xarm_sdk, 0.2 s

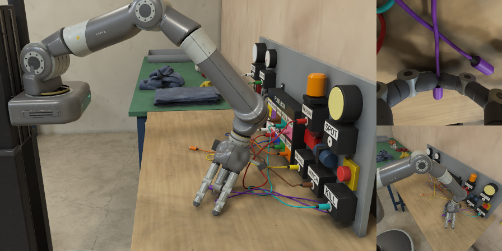R 585 -215 7, -32 9 -94, -41 -91 6, 0, tips 0 -15 156, 30 121 161, 0 9 158, -30 111 168. Base. Camera 431 -1255 573, 6 95 -32, 100 -7 -1
arm.set_servo_cartesian([585.0, -215.3, 6.6, 176.6, 18.8, -25.4])
arm.set_gripper_position(0)
arm.move_thumb(0.0, -14.6, 156.4)
arm.move_index(30.3, 120.6, 160.8)
arm.move_middle(0.0, 8.8, 158.3)
arm.move_ring(-30.3, 111.1, 168.2)
base.move(0.0, 0.0, 0.0)

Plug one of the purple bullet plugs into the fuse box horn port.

arm.set_servo_cartesian([585.7, -210.3, 29.3, 177.3, 19.0, -23.4])
arm.move_thumb(0.0, -6.4, 152.1)
arm.move_index(30.3, 111.1, 168.1)
arm.move_middle(0.0, -3.7, 151.7)
arm.move_ring(-30.3, 109.0, 169.7)
base.move(0.1, 0.0, 0.0)
